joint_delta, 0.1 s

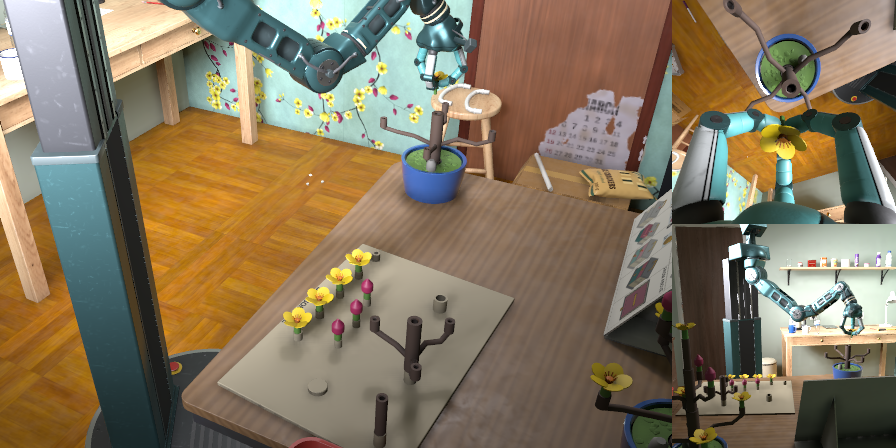R joints -29 45 82 -18 -92 -158, 581 244 245, -1 -1 -100, -100 -1 1, 7, tips 0 -13 135, 9 5 136, -10 6 135. Torso joints 685. Base. Camera 248 -1156 824, 7 83 -55, 100 -8 0

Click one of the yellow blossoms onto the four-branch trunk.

R481571368531576480493t500509494i488493490m513493490 B500500500
